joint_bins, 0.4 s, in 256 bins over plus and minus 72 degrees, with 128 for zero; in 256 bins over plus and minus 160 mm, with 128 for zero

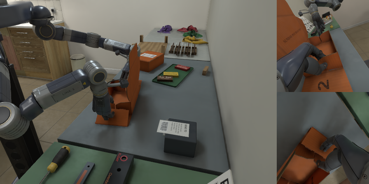R joints 46 62 -73 89 74 -93 132, 497 -132 68, 7 81 -58, -6 -58 -81, 36, tips 15 22 124, 24 71 125, 6 74 126, -10 40 66, -22 39 59. L joints 38 70 -88 50 133 -84 -79, 508 138 48, -28 -35 -89, -7 94 -34, 0, tips 16 -41 123, 26 -52 125, 7 -53 127, -10 -43 56, -22 -41 51. Torso joints 572. Base. Camera 665 -838 539, -6 87 -48, 100 6 -1

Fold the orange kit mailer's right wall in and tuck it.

130 130 121 127 122 126 127 93 128 128 128 128 128 128 128 126 128 128 128 128 128 128 128 128 128 128 128 128 128 128 0 128 128 128 128 128 128 128 128 128 128 128 128 128 128 128 128 128 128 128
